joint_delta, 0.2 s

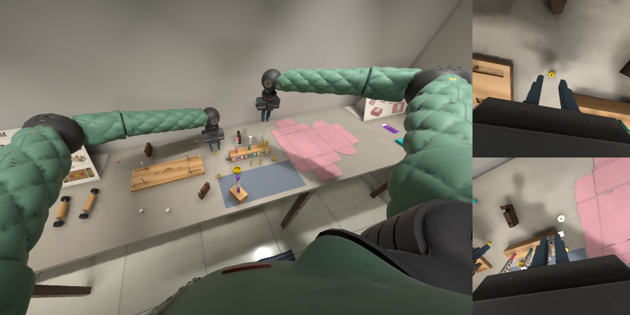R joints 91 60 -102 102 -92 79 -130, 778 -393 178, 0 0 -100, -13 -99 0, 13. L joints 82 16 -103 88 82 -74 73, 769 -100 49, -1 0 -100, -1 -100 0, 31. Torso joints 719. Base. Head -17 49. Camera 140 -28 695, 62 -19 -76, -30 -95 0

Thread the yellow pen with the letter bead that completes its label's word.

R510523504572496514504495 L494497494495494508501500 B500500500 E500500
